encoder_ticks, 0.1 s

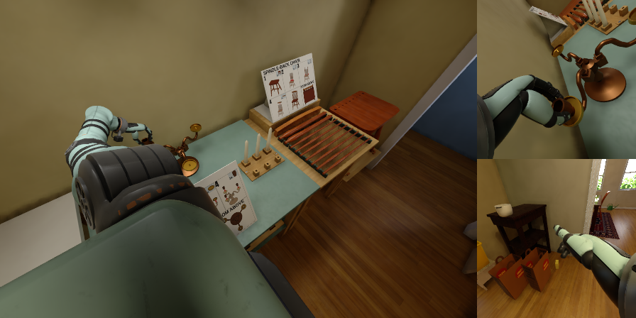R joints -28 44 44 99 55 -54 89, 277 -706 338, 74 6 -67, 8 -100 0, 0, tips 54 81 67, 19 68 88, 4 70 94. L joints -27 57 49 35 118 -77 -54, 46 790 200, 1 -1 -100, -96 -27 -1, 24, tips 14 -21 104, 20 -57 105, 6 -58 106. Torso joints 417. Base. Head 54 50. Camera 37 63 785, 37 52 -77, 81 -59 0
1733,2551,2550,3173,2679,1438,3064,0,54,81,67,19,68,88,4,70,94,1743,2699,2601,2448,3387,1175,1432,24,14,-21,104,20,-57,105,6,-58,106,417,0,0,2048,2663,2617

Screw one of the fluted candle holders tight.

1733,2551,2550,3173,2679,1438,3064,0,54,81,67,19,68,88,4,70,94,1743,2700,2600,2447,3387,1174,1433,9,12,-26,103,20,-54,104,5,-55,104,417,0,0,2048,2662,2617
